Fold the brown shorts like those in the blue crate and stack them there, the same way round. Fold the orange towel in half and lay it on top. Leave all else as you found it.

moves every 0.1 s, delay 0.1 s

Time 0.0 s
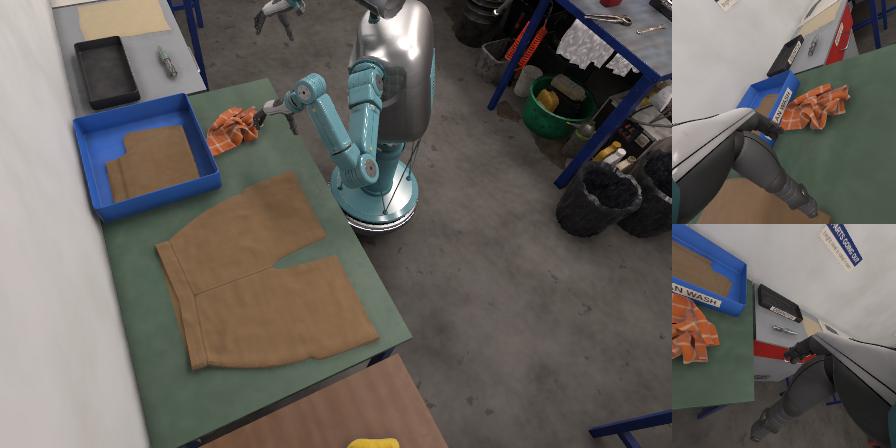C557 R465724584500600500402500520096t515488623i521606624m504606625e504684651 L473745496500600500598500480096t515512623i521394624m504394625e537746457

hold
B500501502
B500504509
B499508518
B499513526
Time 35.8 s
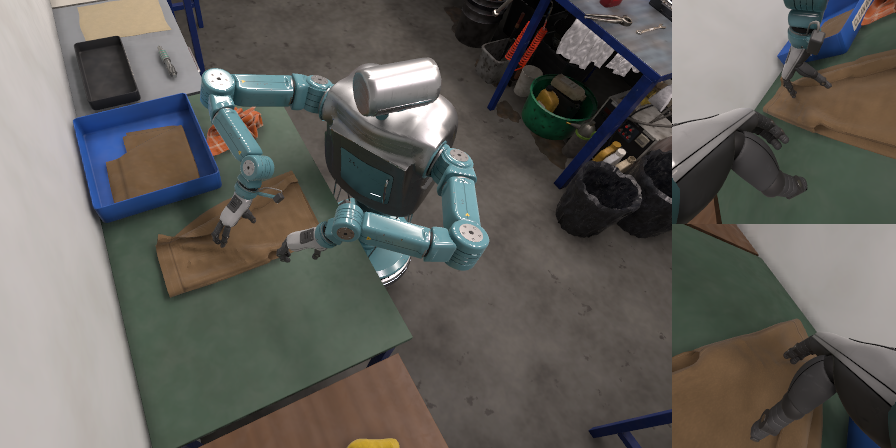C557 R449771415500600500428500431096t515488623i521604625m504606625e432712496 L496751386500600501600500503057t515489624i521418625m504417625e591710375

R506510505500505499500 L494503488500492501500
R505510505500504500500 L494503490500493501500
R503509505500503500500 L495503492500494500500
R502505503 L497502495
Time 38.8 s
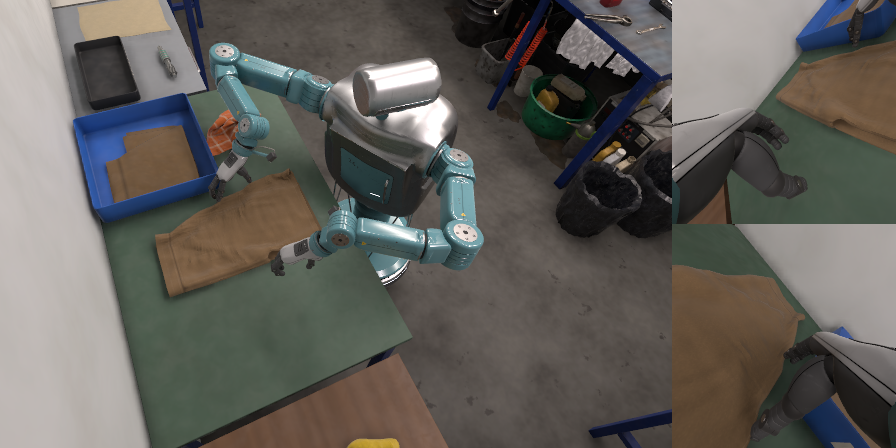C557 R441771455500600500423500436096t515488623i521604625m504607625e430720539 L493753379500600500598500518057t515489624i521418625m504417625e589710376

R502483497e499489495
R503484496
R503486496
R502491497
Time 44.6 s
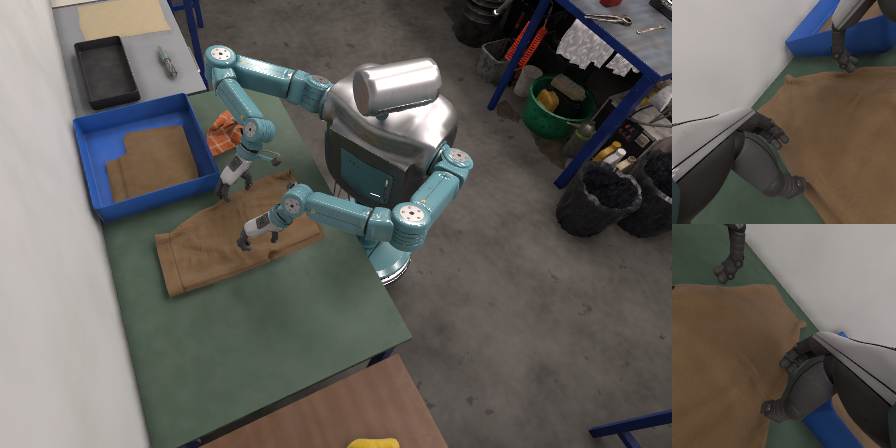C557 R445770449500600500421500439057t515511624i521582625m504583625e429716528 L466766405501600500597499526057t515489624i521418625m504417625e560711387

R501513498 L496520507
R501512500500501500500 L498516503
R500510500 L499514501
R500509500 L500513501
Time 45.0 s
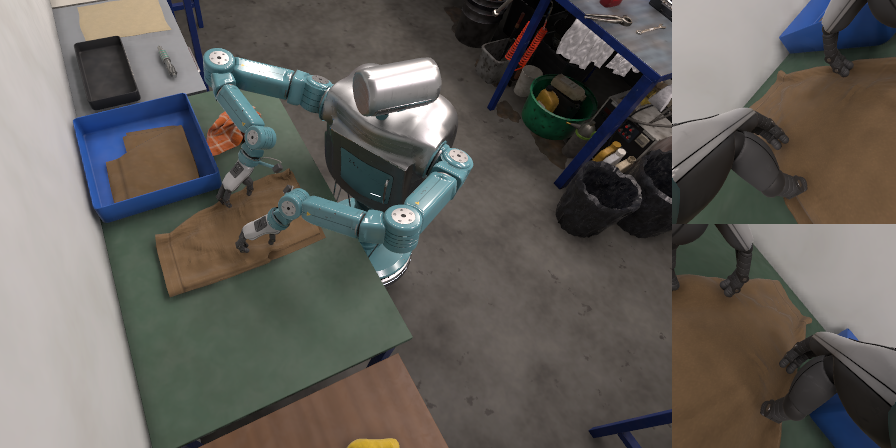C557 R446775448500600500420500440057t515511624i521583625m504583625e428716526 L465774407500600500596500526057t515489624i521418625m504417625e557715388

R500508500 L500510501
R500508500 L500508500
R500507500 L500507499
R500505500 L500506500e499499501
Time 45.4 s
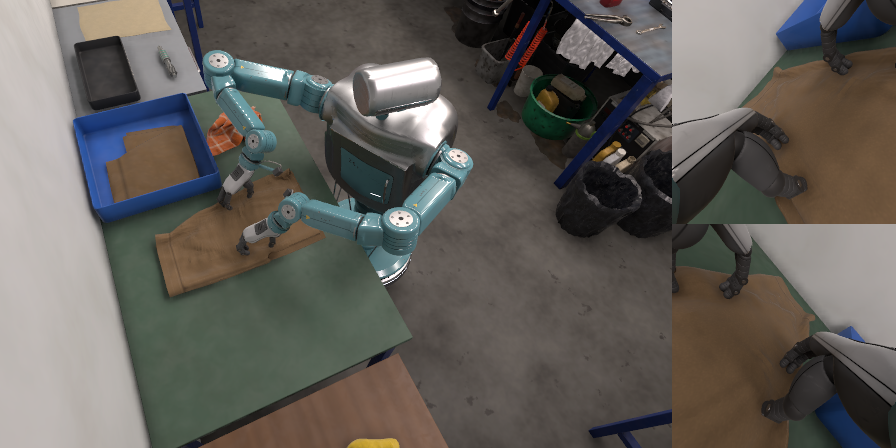C557 R446779448500600500420500440057t515511624i521583625m504583625e428718525 L465779407500600500597500526057t515489624i521418625m504417625e556718388

R500503500
hold
Li500499500m500499501
hold
Rt500503500i500497500m500497500 Lt500496500i500503500m500502500
R500502500500500500500t500505500i500495500m500495500 Lt500494500i500505500m500505500
hold
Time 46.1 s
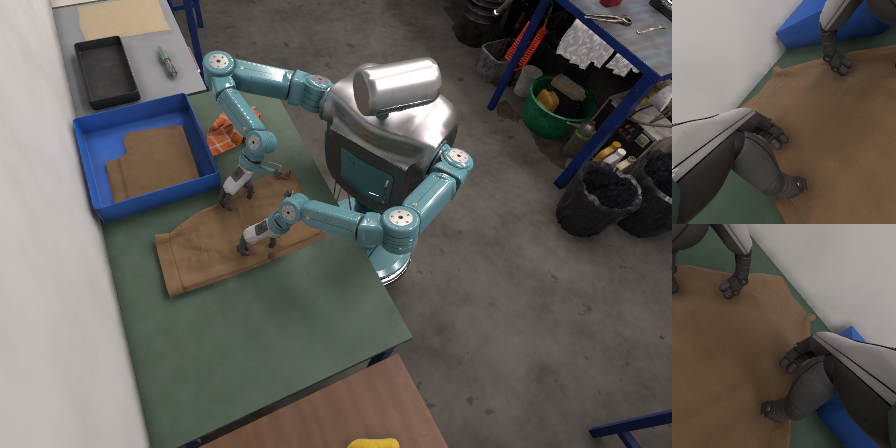C557 R446779448500600500420500440057t515511624i521582625m504582625e428718525 L465779407499600500596501526057t515489624i521418625m504418625e556717388

R500502500500500500500t500505500i500495500m500495500 L501502500500500500500i500505500m500505500
Rt500505500i500495500m500495500 Lt500496500i500505500m500505500
R500503501499500500500i500495500m500495500 Lt501496500i500505500m500505500
Ri500495500m500495500 L500503499500500500500t501496500i500505500m500505500
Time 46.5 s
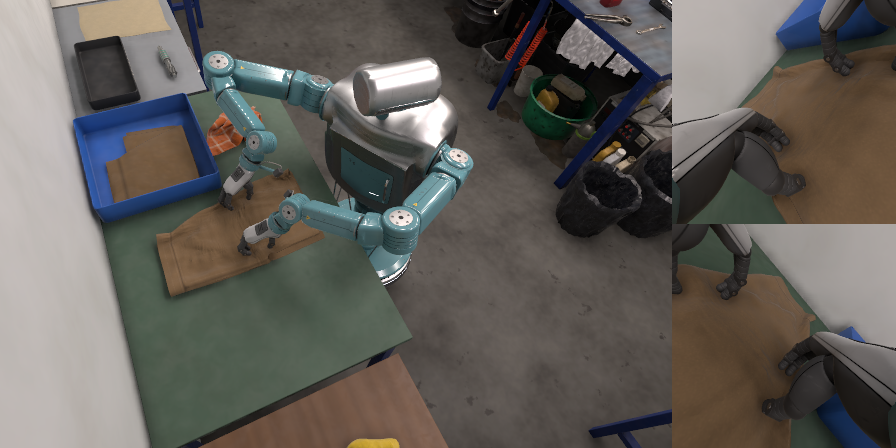C557 R445779448499600500420499440049t515513624i521577625m504577625e428719525 L465779407499600500596501526048t515485624i521423625m504423625e556717388

Rt501505500i500495500m500495500 Lt500496500i500505500m500505500
R500503500501500500500i500495500m500495500 Lt500495500i500505500m500505500
Rt501505500i500495500m500495500 Li500506500m500505500
Rt500506500i500495500m500495500 Lt500495500i500506500m500505500
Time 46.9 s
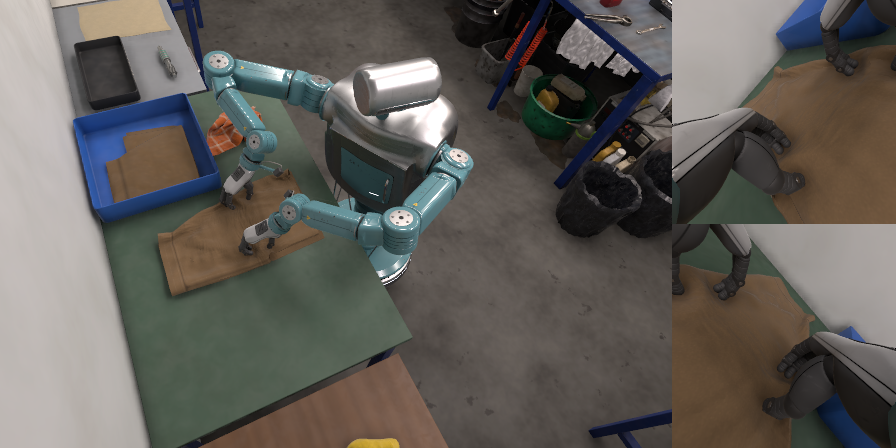C557 R446779448499600499420499439042t515515625i521572625m504572625e428719525 L465779407499600500597501526042t515484624i521427626m504428625e556717388

Ri500495500m500495500 Lt500494500i500506500m500505500
Rt500506500i500495500m500495500 Li500507500m500505500
Rt501507500i500494500m500495500 Lt501494500i500507500m500505500
Rt501507500i500494500m500494500 Lt501494500i500508499m500505500
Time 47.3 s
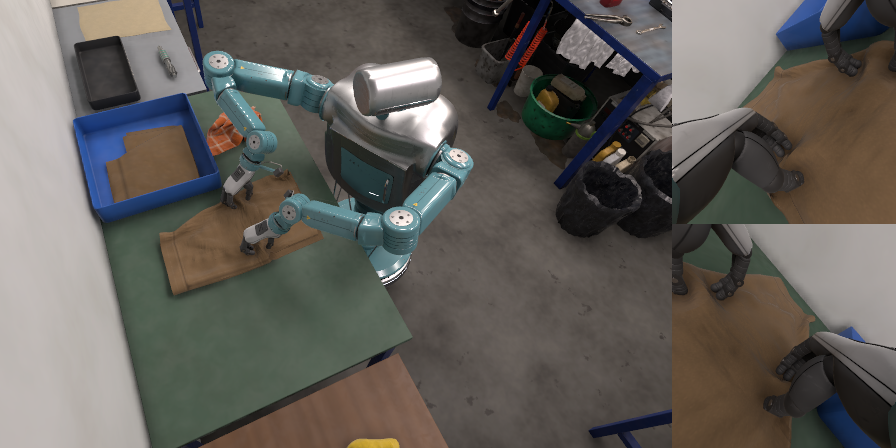C557 R446779448499600499420499439035t514518625i521567626m504567626e428719525 L465779407499600500597501526033t515481625i521432626m504433625e556717388

Rt501507500i500494500m500494500 Lt501493500i500509499m500505500
Rt500508500i500493500m500494500 Lt500493500i500509499m500506500
R499503501t500508499i500493499m500494499 Lt500492500m500506500
Rt500509499i500493499m500494499 Lt500492499i499507499m500506499
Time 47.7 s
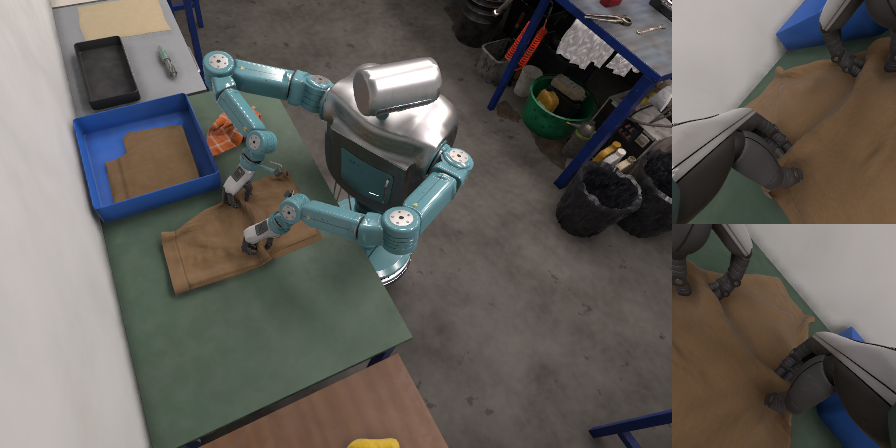C557 R446779448499600499420499439024t515522625i521561626m504562626e428719525 L465779407499600500597501526023t515476625i522439626m504439626e556717388

Rt500509499i500493499m500494499 Lt500491499i499507499m500506499
Ri500494500m500495500 Lt500496499i500507499m500506499
Rt500502500i500494500m500495500 Li500507500m500505500
Ri500493499m500494500 Li500507499m500506499
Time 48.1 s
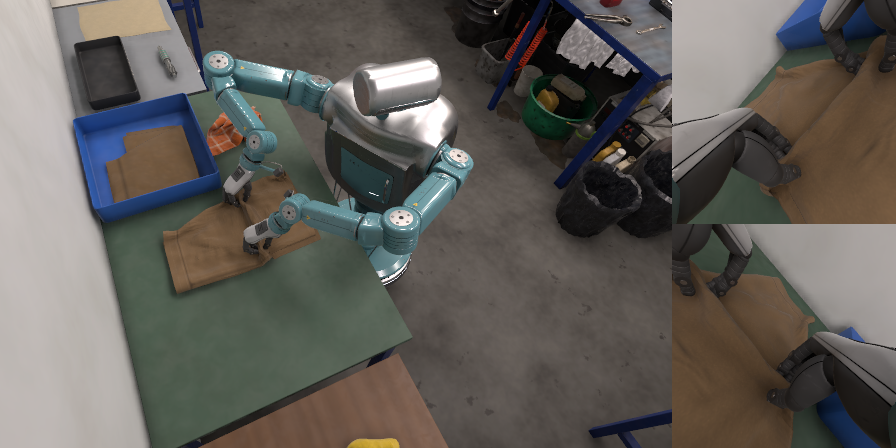C557 R446779448499600499420499439013t515528625i521555626m504556626e428719525 L465779407499600500597501526013t515472625i521444626m504444626e556717388

Ri500493498m500494499 Li500507498m500506499
Rt500502499m500493499 Lt500495499i500505499m500502499
Rt501512498i499493498m500497498 Lt501483496i499510496m501505497
Rt502524493i498486494m500494496 Lt503471490i497517492m501509495
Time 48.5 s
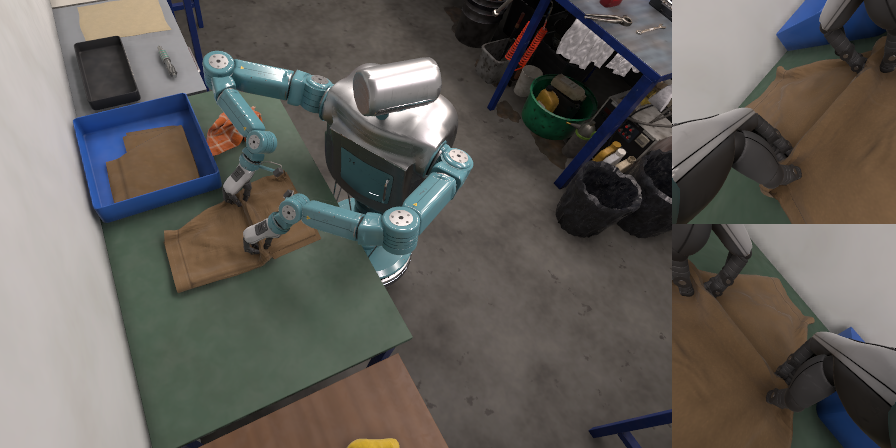C557 R445779447499600499420498439010t515526625i522550626m504552626e428719525 L464779407499600500597501526011t515474625i522448626m504447626e556717388

Rt503535487i497479490m501491494 Lt504464485i497523488m501512493
Rt504537485i496479489m501489494 Li496521489
Lt503467486i496520490
Li497521489
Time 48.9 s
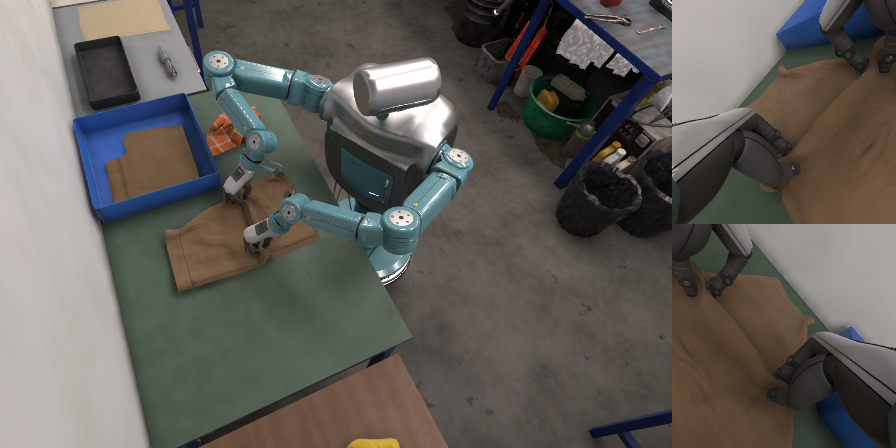C557 R446779447499600499420499439004t516529625i522547624m505550624e428719525 L465779407499600500597501526004t516469624i522451625m504449625e556717388

Ri496479489m499490495 L500503499t503467486i497522489m501511495
R499498501500500501500t503536485i496478488m499489495 L500498499m501512495
R499492501 L501492499499500500500t504466486
R500485501500500501500 L501486499499500501500i497522488
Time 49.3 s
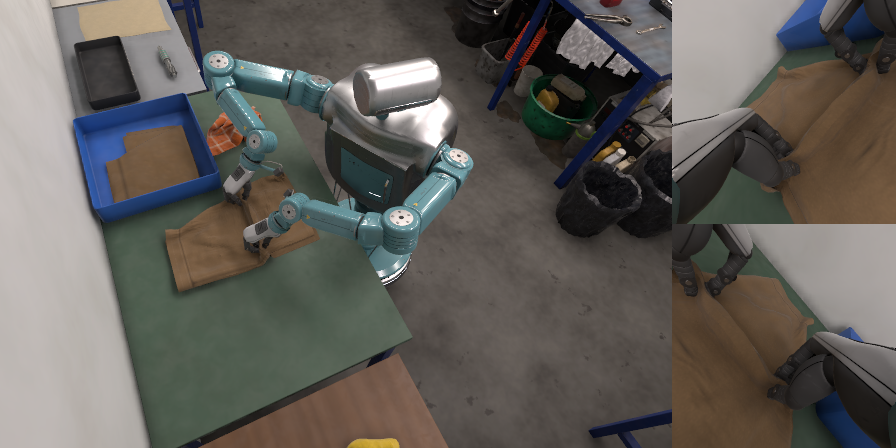C557 R446778448499600499420498439003t516531625i522548625m507550625e428719525 L465778407499600500597501526004t516469624i521451625m506450625e556717388

R500480501500500502500m497489494 L501481499499500502500t503465485i497523488m499511494
R500478501499500502500 L500477499m498512494
R500476500499500502500e502488502 L500475499499500502500
R500474501499500502500 L501473499499500502500m497511494
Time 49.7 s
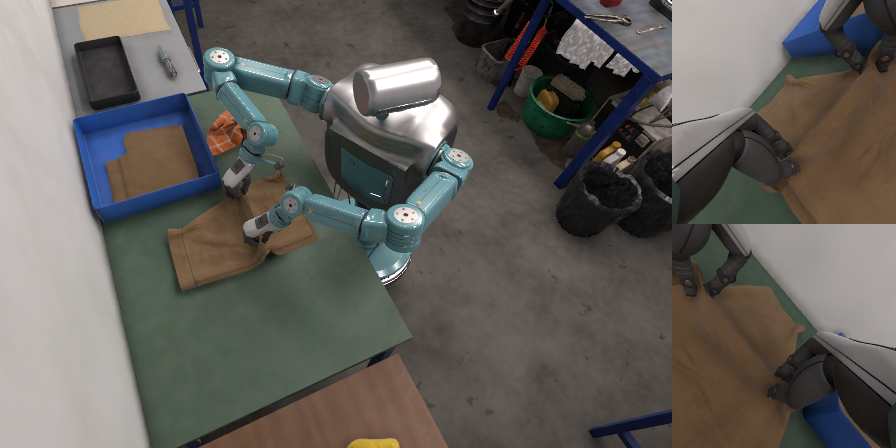C557 R446770448497600498420496440003t516531625i522548625m507550625e428716526 L465770407497600499596504526003t516468624i521451625m508451625e558714388

R501472501500500502500 L501472500499500502500t503465485
R501472501500500502500 L501472500499500502500
R500471500499500502500 L500471499499500502500e505483502
R500471500499500502500 L501471499499500502500
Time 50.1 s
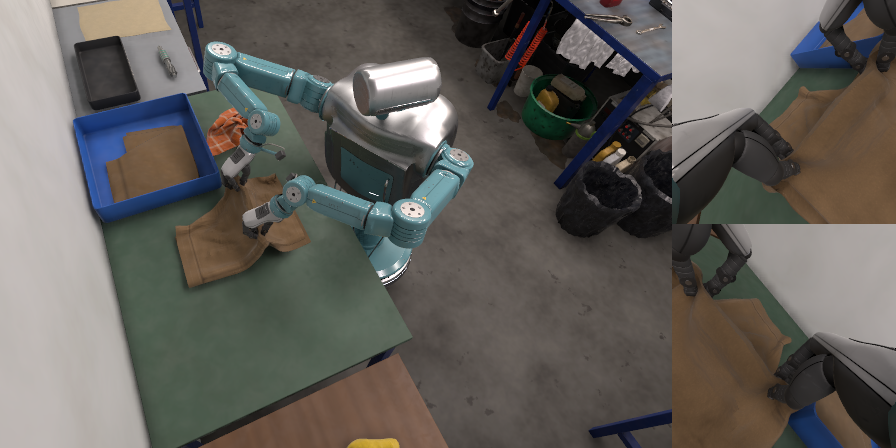C557 R446758448494600497421493440003t516531625i522548625m507550626e429711527 L465758407493600497596507526003t516468625i521451625m508451626e560708388

R500472500499500502500 L500471499499500502500
R500473500499500503500e503487502 L500472500499500502500
R500474500 L501473499499500502500
R500476501500500502500 L501476500499500502500
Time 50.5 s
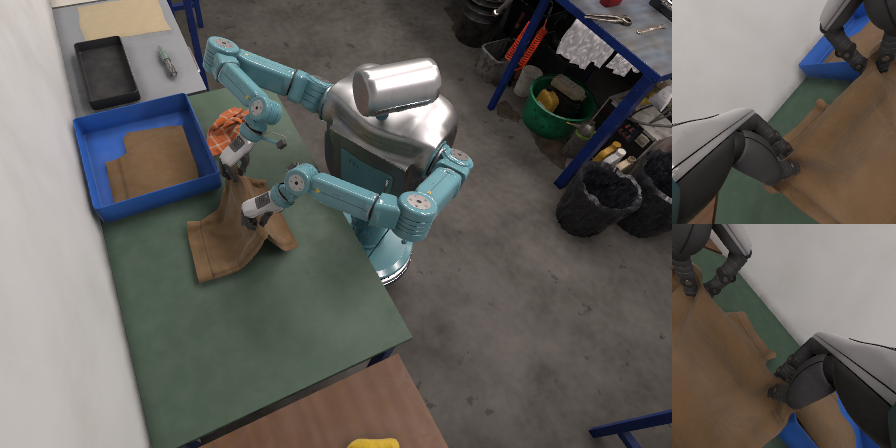C557 R446746448490599495421489440003t516531625i522548625m507550626e430707527 L465746407490599496596510526003t516468625i521451625m508451626e561702389

R500478501500500502500m498488493 L500478499499500502500
R500481500 L500481499
R500483500499500501500 L501483500499500501500
R500490500 L501489500
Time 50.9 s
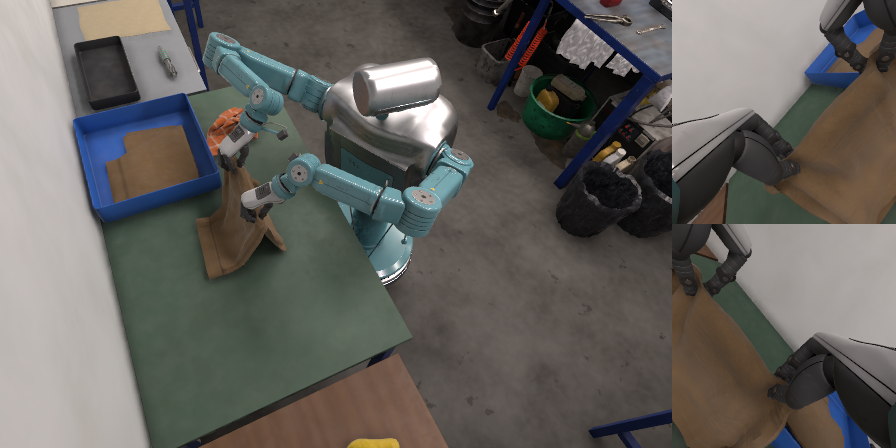C557 R446737448488599495421487440003t516531625i522548625m507550626e432703527 L465737407488599495596513526003t516468625i521451625m508451626e562699390

R500496500
hold
hold
R500500501
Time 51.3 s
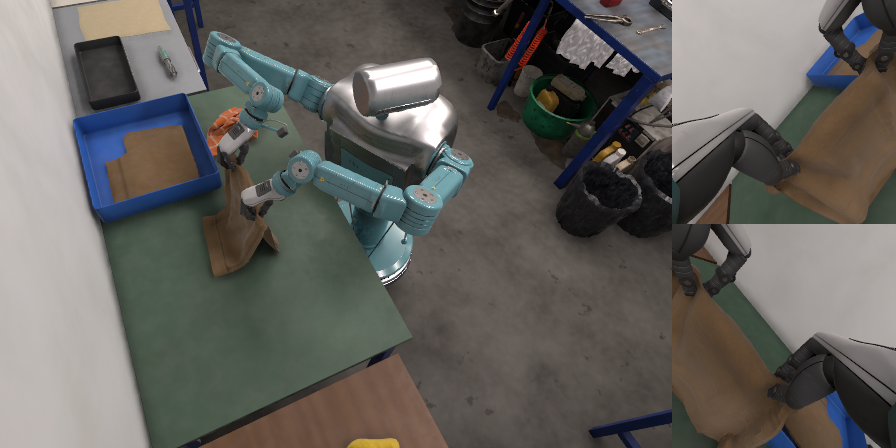C557 R446736448488599494421487440003t516531625i522548625m507550626e432702527 L465736407488599494596514526003t516468625i521451625m508451626e563697390

hold
hold
L500500499
hold
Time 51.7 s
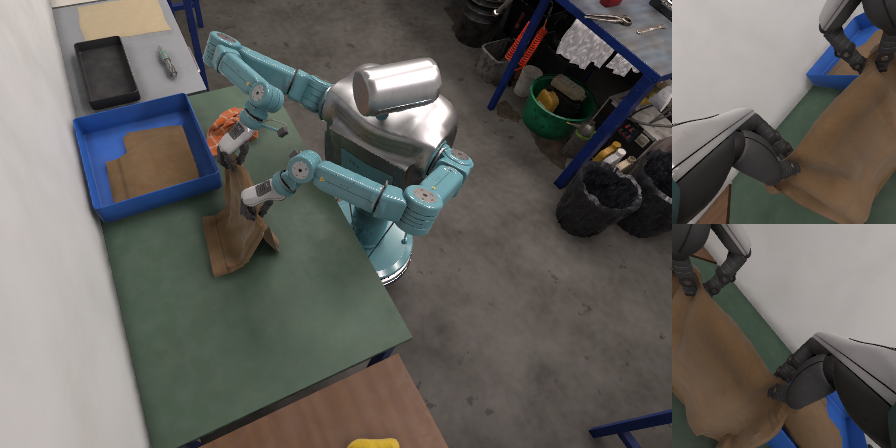C557 R446736448488599494421487440003t516531625i522548625m507550626e432702527 L465736407488599494596514526003t516468625i521451625m508451626e563697390

hold
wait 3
R500491500500499502500 L501492499500499501500
R500482499500498503500 L501484499500498502500
R500475497499498503500 L502477498499498503500e506488503
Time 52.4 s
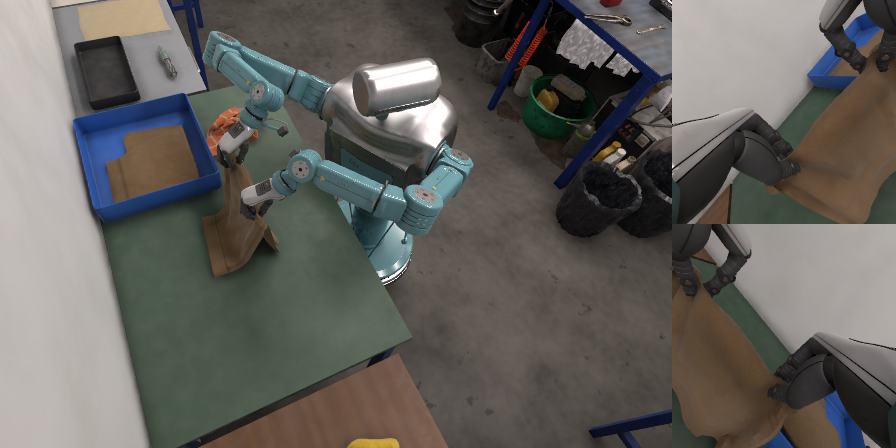C557 R446733447486599494422485439003t516531625i522548625m507550626e432702527 L465734407487599494595514526003t516468625i521451625m508451626e563697391

R499472495499498503500e505487498 L503475498498498504500e507486503
R499470494499497504500e506485497 L504473497498498504500e508487503
R499470492498497505500 L505472496499497504500e509488502
R499472490498496505500 L505472494499496504500
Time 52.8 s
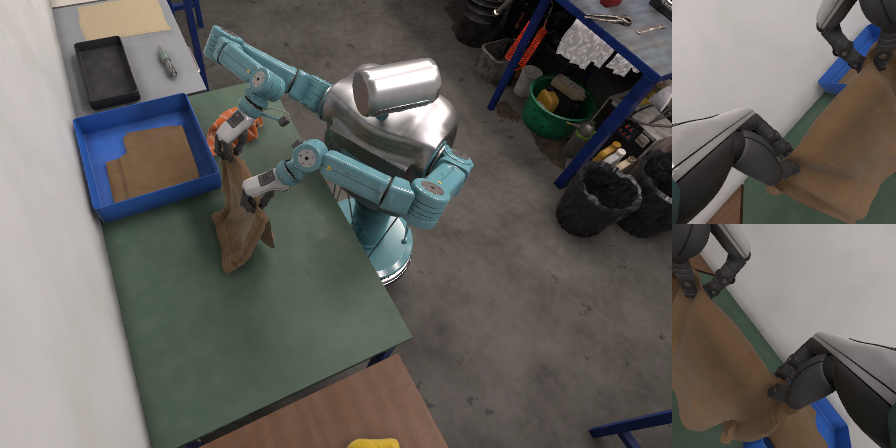C557 R445722445482598492425481437003t516531625i522548625m507550626e434697526 L466723406482598491594520529003t516468625i521451625m508450626e565692392

R498473488497494505500 L506474493498496504500
R498474485496492505500 L507474492497494504500
R499474483496491505500 L508475490496491505500
R500476479496491504500 L509475487495490505500
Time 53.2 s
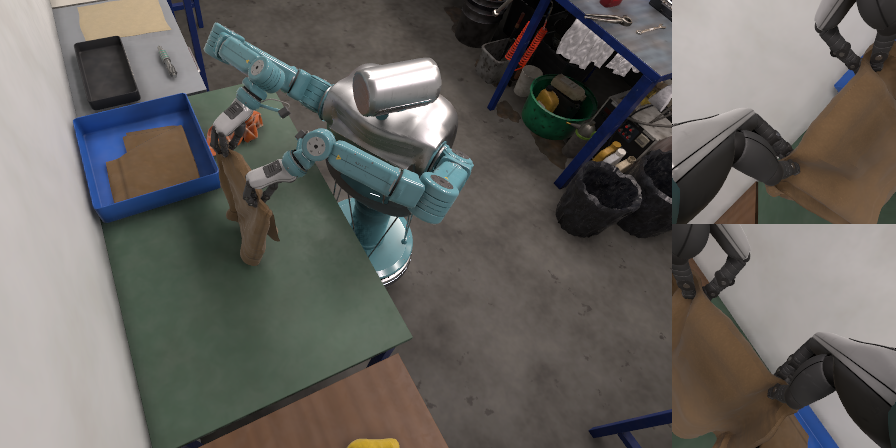C557 R444710439476596485433473431003t516532625i522548625m507550626e435693524 L468712402477596487590527536003t516468625i521451625m508450626e569688393

R501477476496490504500 L509477484495490504500
R500478472495490504500 L510478480496490504500e511488504
R501479470495490505500 L511479478496490504500e512489503
R502481468495491505500 L512480476495490504500e512492501
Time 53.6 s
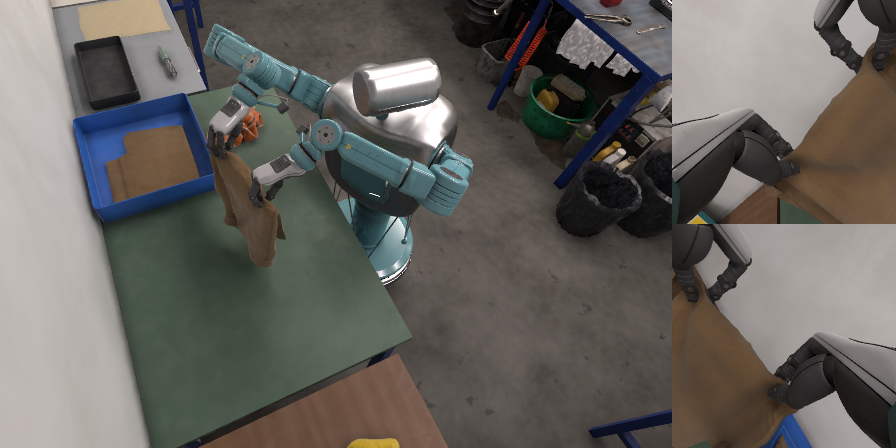C557 R444701428474593476445465425003t516531625i522548625m507550626e436691519 L472702395473594477582535546003t515468624i521451625m508450626e573682394

R502483466496491504500 L513482475495490505500e512493500
R502486465496491504500 L513485474496491504500
R502488465496492504500e504496481 L512486474496492504500
R502491467496492504500e504497482 L511488475496492503500
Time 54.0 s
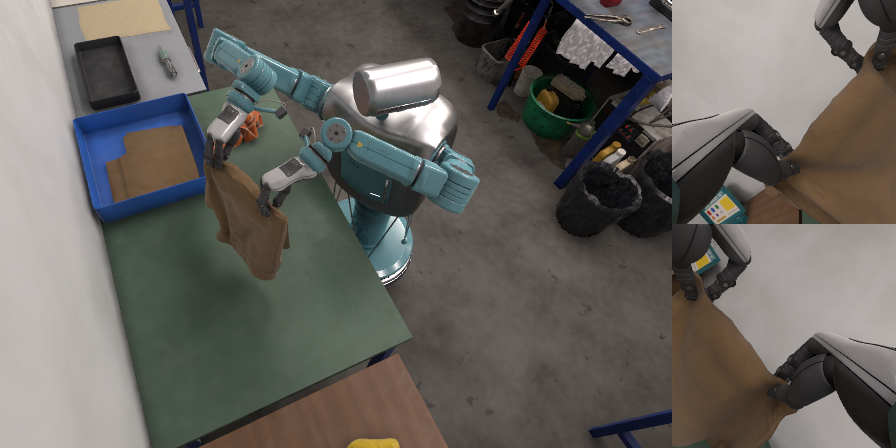C557 R445694413472590467457458420003t516532625i522548625m507550625e438689511 L478695384472590467572543555003t515468624i521451625m508450626e578680395

R502492469496493503500e504498482 L511490477496492503500
R501495472497494503500e503500483 L510492479497493503500
R501497476497495502500e503500485 L509495481498495502500
R500498486 L506497488499497501500
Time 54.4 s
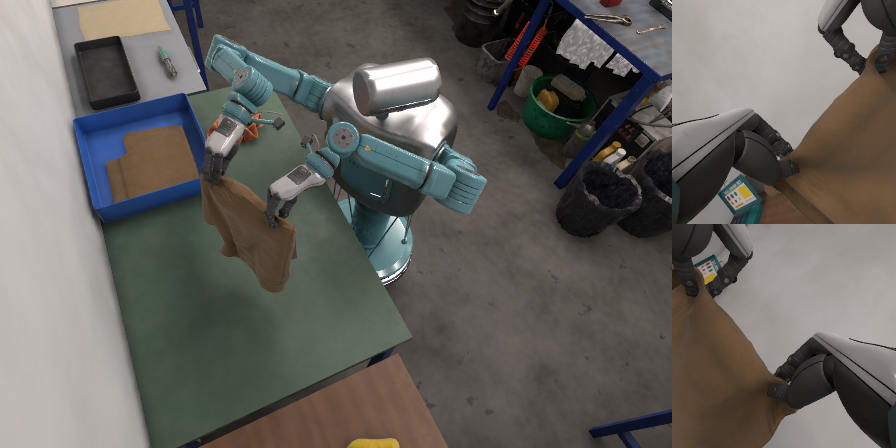C557 R446691400471587461467453418003t517532625i522549625m507550625e440687502 L482691374471587460564548559003t515468624i521451625m508450626e582679394

R500499495499499501500
hold
L500500501499500500500
L500500500
